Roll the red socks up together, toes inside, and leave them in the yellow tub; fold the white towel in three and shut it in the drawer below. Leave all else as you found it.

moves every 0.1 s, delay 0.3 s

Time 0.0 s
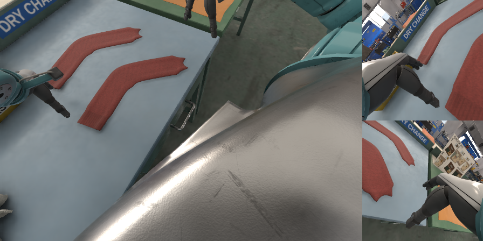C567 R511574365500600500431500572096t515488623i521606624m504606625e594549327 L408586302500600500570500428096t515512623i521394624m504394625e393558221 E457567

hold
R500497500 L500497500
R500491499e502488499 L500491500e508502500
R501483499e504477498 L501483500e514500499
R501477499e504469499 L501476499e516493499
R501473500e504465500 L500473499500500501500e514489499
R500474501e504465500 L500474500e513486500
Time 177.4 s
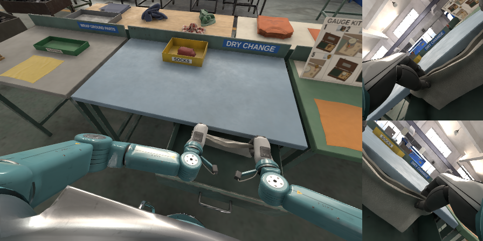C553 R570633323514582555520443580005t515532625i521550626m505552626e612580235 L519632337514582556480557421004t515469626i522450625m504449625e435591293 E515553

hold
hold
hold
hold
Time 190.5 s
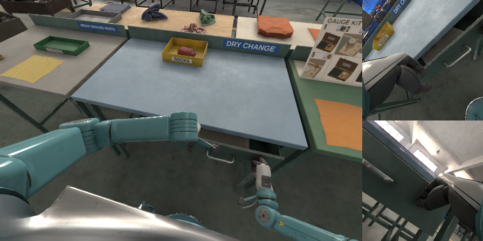C553 R579657316511561578515421560000t515538624i521547624m505544622e602591230 L506622316496599484476483404026t515474624i521433625m504433626e430583301 E515553

R505498519501500500500
R505498517i501504500m500505502
R504498515
R504498513
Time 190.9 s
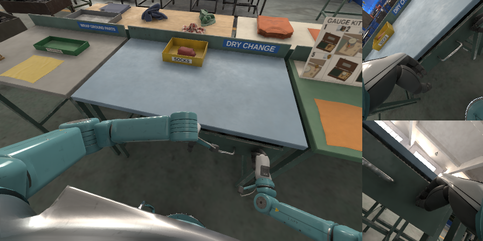C553 R581657325511559580515419557000t515537624i521546624m505544622e598592236 L506622316496599484476483404026t515474624i521433625m504433626e430583301 E515553

R503498510t500505499i501504501
hold
R501499505i501505501
Rt500505498i501505501
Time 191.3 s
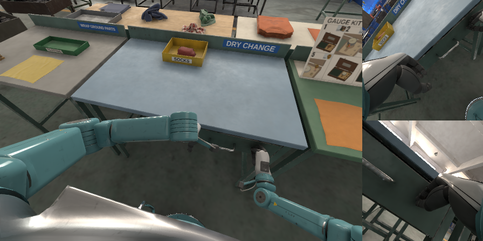C553 R582657330511558580515419557000t515537624i521546624m505544622e596593239 L506622316496599484476483404026t515474624i521433625m504433626e430583301 E515553

Ri501505501
Ri501505501
R501498504i501505501
R501498505t499504499i501505501
R501498507i501505501
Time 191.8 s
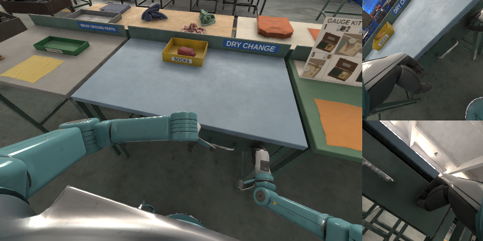C553 R583657330511558580515419557000t515537624i521546624m505544622e595593240 L506622316496599484476483404026t515474624i521433625m504433626e430583301 E515553

R502498508i501505501
Ri501505501
R501498506i501505501
Ri501506501
Ri501506501
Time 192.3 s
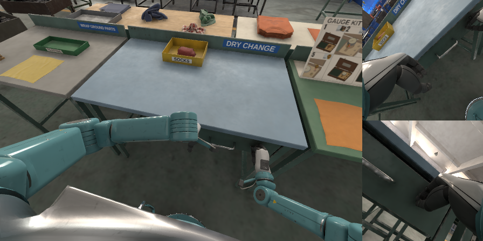C553 R583657331511558580515419557000t514537624i521546624m505544622e595593240 L506622316496599484476483404026t515474624i521433625m504433626e430583301 E515553

Ri501506501
Ri501506501
R501498504t499504498i502507501
R501495498498500500500t499498500i502515504m499512504
R500491489496500501500t499487500i503523503m499517503e520489491
R499486474493500502500t499479500i503528502m499526503e532482481
R497482462490499503500i501523500m500517501
R497480455488499503500t501491500i498512498m500514500
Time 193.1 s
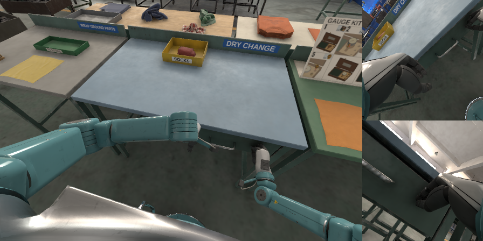C553 R583656330511560579515420558000t514536624i522551626m504549623e596592239 L506622316496599483476483405026t515474624i521433625m504433626e430583300 E515553

R497480456489500503500i498504499
R497485466491500502500t501500500i498500499m500504500
R497490478494500502500t501501500
R499495489i499499499
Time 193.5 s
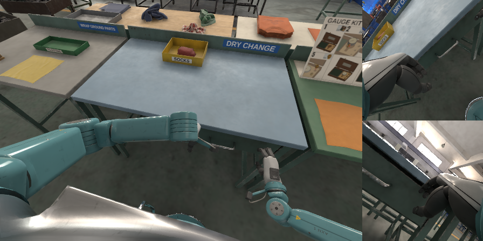C553 R582649314509571570518430569042t514517624i523576626m504572625e611583229 L506622316496599483476483405026t515474624i521433625m504433626e430583301 E515553

Ri500499500
Rt500501500i500499500
hold
Rt500501500i500499500
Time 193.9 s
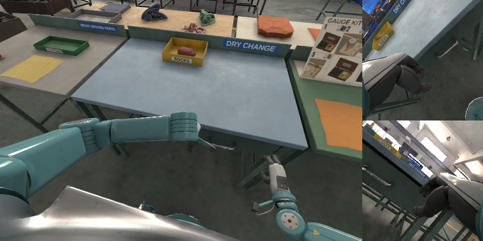C553 R581645305507577564520436574043t515518624i521576625m504575625e617577222 L506622316496599483476483405026t515474624i521433625m504433626e430583301 E515553

hold
hold
hold
hold
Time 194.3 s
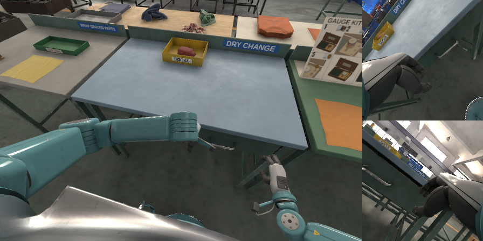C553 R581645305507576564519436574041t515518624i521575626m504575625e617577222 L506622316496599483476483405026t515474624i521433625m504433626e430583301 E515553

hold
hold
hold
hold
